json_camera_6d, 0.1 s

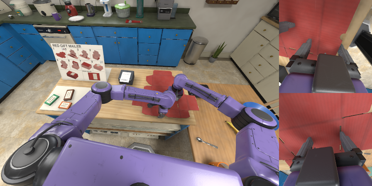R 254 40 747, 0 55 83, 100 7 -4, 93. L 150 126 682, 1 45 89, -9 89 -45, 91. Base. Head 10 56. Camera 654, 0 -56 -83
{"right": {"position": [0.254, 0.040, 0.747], "rotation": [0.079, -0.831, 0.551, 0.997, 0.065, -0.045], "gripper": 0.093}, "left": {"position": [0.150, 0.126, 0.682], "rotation": [0.996, 0.074, -0.050, -0.089, 0.890, -0.448], "gripper": 0.091}, "base": [0.000, 0.000, 0.000], "head": [0.175, 0.976]}

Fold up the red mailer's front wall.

{"right": {"position": [0.254, 0.048, 0.756], "rotation": [0.070, -0.827, 0.558, 0.998, 0.057, -0.040], "gripper": 0.094}, "left": {"position": [0.151, 0.115, 0.681], "rotation": [0.996, 0.072, -0.053, -0.087, 0.916, -0.392], "gripper": 0.090}, "base": [0.000, 0.000, 0.000], "head": [0.175, 0.976]}
